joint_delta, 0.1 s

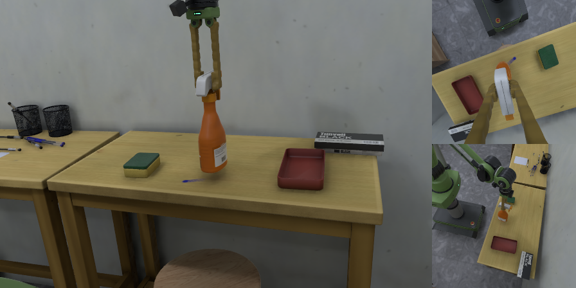R joints 18 15 120 0 89 -7, 643 -197 989, 0 0 -100, 19 98 0, 23. Torso joints 174. Camera -187 -456 1151, 90 27 -33, 27 -96 -7

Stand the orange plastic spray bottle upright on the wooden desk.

R500499479500499500477
